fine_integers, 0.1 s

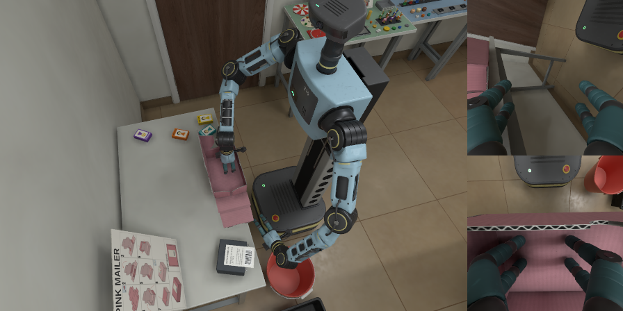R 404 -27 817, 0 0 -100, 3 100 0, 54, tips 19 -35 131, 19 35 131, -19 37 131, -19 -36 131. L 319 286 734, 14 -85 -51, -29 46 -84, 93, tips 18 55 131, 19 -54 131, -19 -54 131, -19 54 131. Base. Camera 542 646 2016, -13 -51 -85, -97 26 -1
40357,-2664,81709,403,31369,-19,5367,1931,-3466,13089,1857,3521,13082,-1857,3693,13097,-1857,-3565,13098,31897,28638,73352,5055,-26672,15361,9281,1845,5460,13077,1857,-5441,13094,-1857,-5450,13104,-1857,5425,13088,0,0,0

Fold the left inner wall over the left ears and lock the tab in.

40170,-2889,80561,410,31370,-74,5471,1932,-3566,13187,1857,3521,13124,-1857,3549,13109,-1857,-3584,13123,33754,28508,73135,5103,-26764,15223,9320,1845,5474,13075,1857,-5474,13065,-1857,-5489,13076,-1857,5452,13083,-3,-7,0
